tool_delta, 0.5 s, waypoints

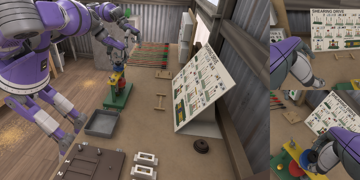R -86 330 711, -1 100 -1, 99 1 11, 35, tips 14 22 124, 24 72 125, 7 72 125, -10 40 64. L -10 317 905, -1 82 -57, -100 0 2, 41, tips 15 -8 124, 15 -85 125, 7 -44 74, -10 -40 66. Base. Camera 529, 0 58 82, 100 0 0

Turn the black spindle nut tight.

R499501500499501429495t501504500i500497500m500497501r500500502 L500500500500500500500t500500500i500499500m500500499r500500500 B500500500
